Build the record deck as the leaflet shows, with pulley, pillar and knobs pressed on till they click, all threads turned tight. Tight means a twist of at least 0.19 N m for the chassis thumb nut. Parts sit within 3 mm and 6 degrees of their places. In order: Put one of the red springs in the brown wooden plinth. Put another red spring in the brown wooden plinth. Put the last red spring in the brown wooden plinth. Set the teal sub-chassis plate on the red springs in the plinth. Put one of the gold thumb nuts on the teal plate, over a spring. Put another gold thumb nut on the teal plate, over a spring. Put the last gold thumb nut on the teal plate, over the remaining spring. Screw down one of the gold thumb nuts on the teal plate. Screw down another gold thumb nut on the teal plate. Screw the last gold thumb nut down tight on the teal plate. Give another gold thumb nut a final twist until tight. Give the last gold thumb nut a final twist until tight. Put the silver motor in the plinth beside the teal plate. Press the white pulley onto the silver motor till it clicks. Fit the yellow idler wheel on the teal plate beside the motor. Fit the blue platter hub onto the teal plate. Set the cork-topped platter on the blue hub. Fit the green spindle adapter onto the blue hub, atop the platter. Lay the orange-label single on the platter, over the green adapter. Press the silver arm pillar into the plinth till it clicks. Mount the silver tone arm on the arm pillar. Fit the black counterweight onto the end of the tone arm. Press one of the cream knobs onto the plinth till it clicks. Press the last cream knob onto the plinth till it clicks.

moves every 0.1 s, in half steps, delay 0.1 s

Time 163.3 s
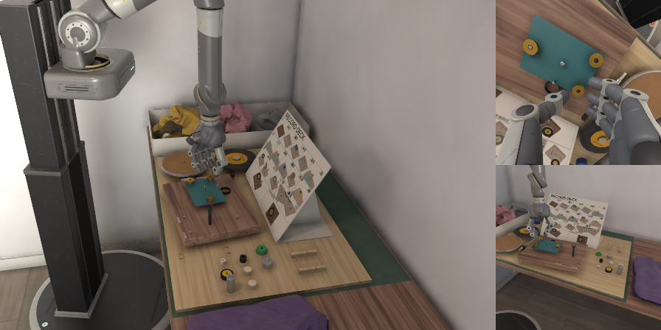C530 R473702604500600500428500570030t500472676i530526678m500526678r470526678e464535603

R500504500500496500500
hold
R500500500
hold
hold
R500514500m500499500
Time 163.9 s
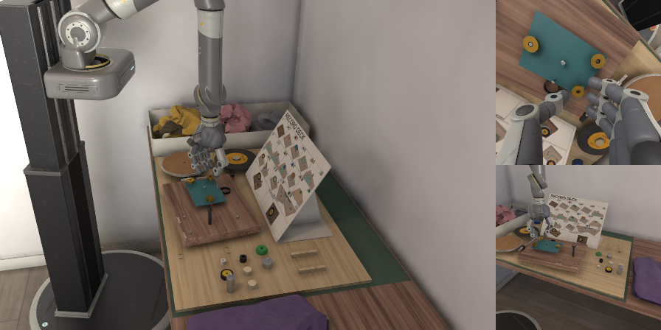C530 R473703604500600500426500568030t500472676i530526678m500526678r470526678e465535604

R500530500t500503499i500499500m500498499r500499500
R500530500t500501500m500499500
R500520498t500502500m500499500
Rt500504499i500498500m500497500r500498500
R498502500t500499500i500501500m500501500r500501500
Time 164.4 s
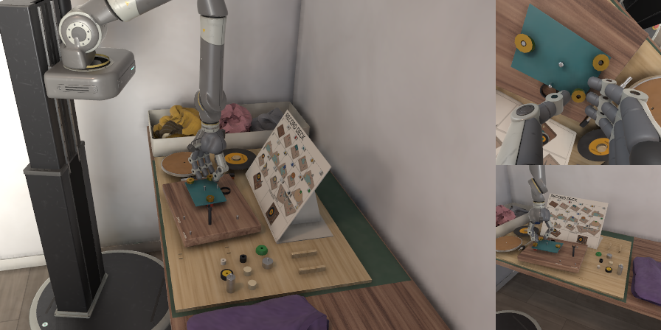C530 R473709604499600500426500568028t500473675i530525678m500525678r470525678e468541607

Rt500499500i500500501m500501500r500500501
Rt500498501m500501500
Rt500503501i500496500m500496500r500496500
Ri500495500m500495500r500495500
Rt500501500i500499499m500499500r500499499
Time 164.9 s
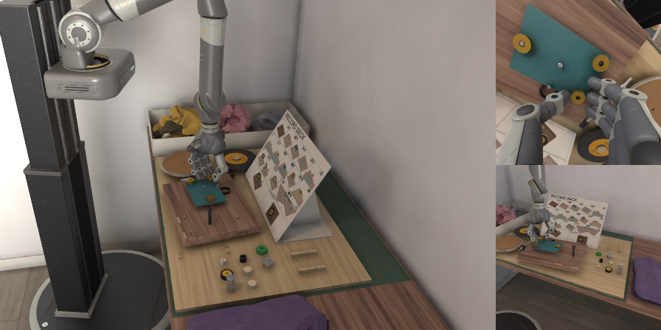C530 R473709604500600500426500568027t500474676i530524678m500524678r470524679e468541608

Rt500502499i500498499m500500499r500498499
Rt500505498i500498499m500498499r500497499
Rt500507497i500496499m500497499r500496499
R500500500500508500500
R500500500500546500500t500506498m500496499
R500500502500588500500
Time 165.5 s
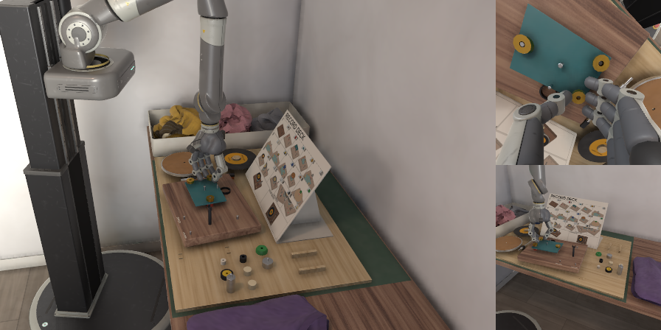C530 R473709603500600500431500573022t500477675i530518677m500522678r470518677e468541607

R500498502500606500500r500499500
R500498502500610500500
R500500502500608500500i500499500
R502500500500608498500
R502498500500608498500
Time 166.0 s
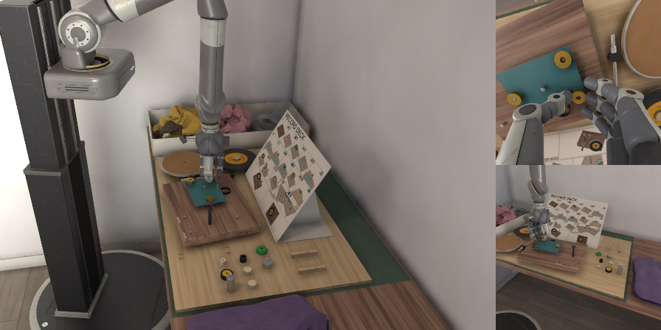C530 R473709604500600500525500597021t500477675i530518677m500522678r470517677e468541605

R502498500500608500500
R502500500500608500500
R502500500500608500500
R502498500500608500500
R502498500500608500500
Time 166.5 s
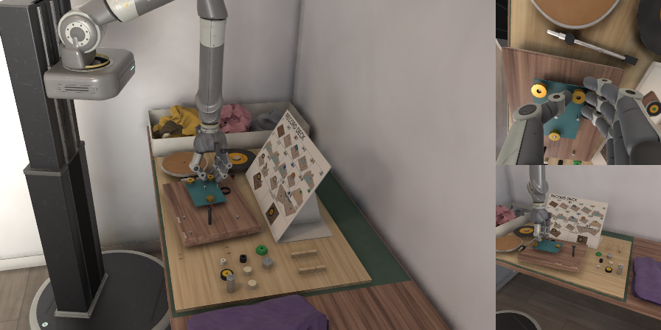C530 R473709604500600500596500527021t500477675i530517677m500522678r470517677e468541603

R502500500500608500500m500495499
R502500498500608498500r500499500
R502498498500610498500
R502498498500610500500t500506498
R502500498502608500500e500500471
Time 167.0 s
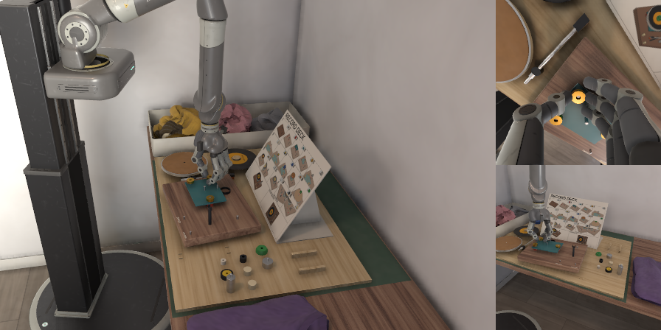C530 R473709604500600500578500438021t500477675i530517677m500522678r470517677e468541601

R500500498500608500500e500502461
R500498498500608500500e499502457
R500498498500614500500
R500500498500610500500
R500500498500608500500i500499500
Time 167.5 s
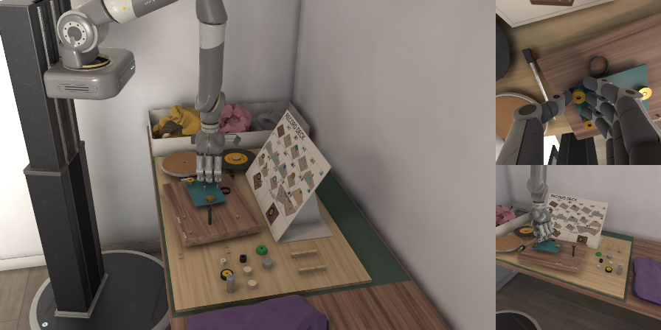C530 R473709604500600500476500403021t500477675i530517677m500522678r470516677e468542589

R500500498500606500500
R498500498500604500500e491512441
R498498498500602500500
R498498498500598500500m500495498
R498500500500568500500e496508470
